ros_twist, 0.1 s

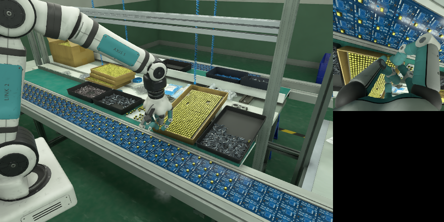R 532 -25 61, 11 8 -99, 33 94 11, 27, tips 0 27 99, 26 -9 109, 6 9 147, -16 21 108, -11 -4 147. Base. Camera 77 -656 565, 54 69 -49, 78 -62 -2

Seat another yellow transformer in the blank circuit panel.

twist: {linear: {x: 0.064, y: -0.227, z: -0.010}, angular: {x: 0.00, y: -0.02, z: -0.19}}
gripper: {position: 0.026}
thumb: {thumb_x: 0.000, thumb_y: 0.000, thumb_z: 0.000}
index: {index_x: 0.000, index_y: 0.000, index_z: 0.000}
middle: {middle_x: 0.000, middle_y: 0.000, middle_z: 0.000}
ring: {ring_x: 0.000, ring_y: 0.000, ring_z: 0.000}
little: {little_x: 0.000, little_y: 0.000, little_z: 0.000}
cmd_vel: {linear: {x: 0.000, y: 0.000}, angular: {z: 0.00}}
